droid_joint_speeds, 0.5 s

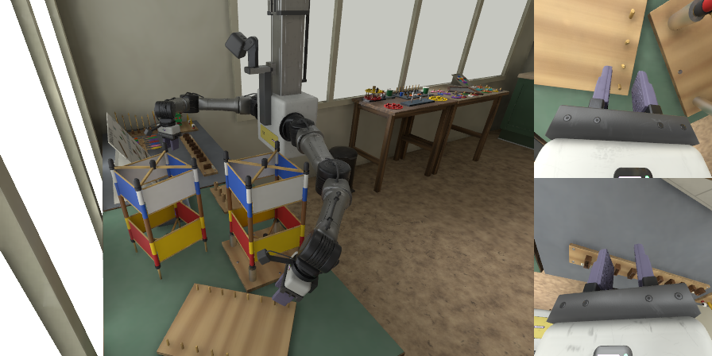R joints 92 28 -80 95 92 -100 32, 539 -103 138, 0 0 -100, 57 -82 0, 32. L joints 80 79 -80 34 116 -85 -83, 416 798 62, 37 -28 -88, -60 -80 0, 31. Torso joints 126. Camera 658 1256 676, -35 -80 -48, -91 41 -1

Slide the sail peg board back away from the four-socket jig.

[0.00, 0.00, 0.00, 0.00, 0.00, 0.00, 0.00, 0.66, -0.18, -0.05, 0.01, -0.06, 0.12, 0.09, -0.10, 0.67, 0.000]
